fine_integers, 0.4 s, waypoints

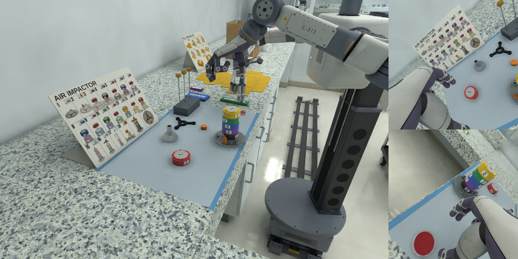R 435 -74 99, 1 0 -100, 7 100 0, 63, tips 15 8 124, 24 86 125, 6 86 125, -10 40 66, -22 39 59. L 540 350 332, 0 0 -100, -94 35 0, 82, tips 15 2 124, 24 -94 126, 6 -95 125, -10 -40 66, -21 -39 60. Base. Camera 594 1094 567, 6 -87 -49, -100 -6 0
43516,-7422,9933,1170,31337,-18,6304,1483,780,12422,2395,8586,12518,631,8582,12520,-982,4023,6613,-2160,3909,5928,53980,35008,33191,-17953,25747,50,8153,1472,169,12448,2351,-9427,12583,648,-9541,12545,-985,-4037,6566,-2147,-3888,5952,0,0,0

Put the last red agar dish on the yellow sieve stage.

42080,-9098,4005,52,31354,-13,6342,1485,790,12424,2393,8605,12518,629,8577,12524,-984,4026,6566,-2170,3923,5870,53982,35033,33147,-17944,25752,79,8131,1477,150,12446,2345,-9380,12574,642,-9590,12544,-990,-4042,6550,-2126,-3891,5957,-5,-6,-4
